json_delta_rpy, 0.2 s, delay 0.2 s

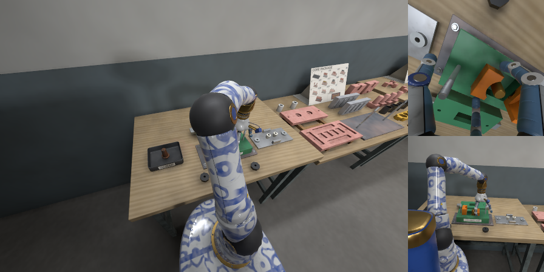R 433 -189 79, 0 -1 -100, 1 100 -1, 115, tips 0 -85 146, 49 28 147, -48 28 147. Base. Head -18 46. Camera 17 126 604, 66 -21 -72, -31 -95 0

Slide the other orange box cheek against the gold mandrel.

{"arm": {"position": {"x": -0.3, "y": 2.2, "z": 26.8}, "thumb": {"thumb_x": 0.0, "thumb_y": -0.9, "thumb_z": 0.1}}}
